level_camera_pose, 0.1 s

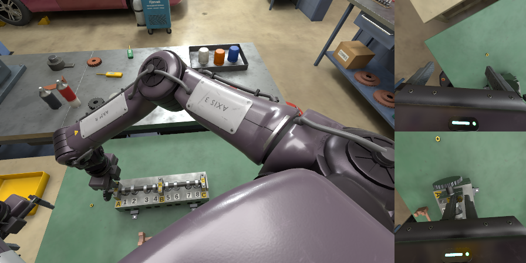R -299 649 239, 0 100 0, 2 0 100, 17. L -495 609 90, 0 100 0, 41 0 91, 110. Base. Head -36 54. Camera 791, 0 81 59, 100 0 0
R425662310500600500502500600017 L376652272500600500541500591110 B500500500 E500500

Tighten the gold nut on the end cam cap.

R425662310501600500456500590017
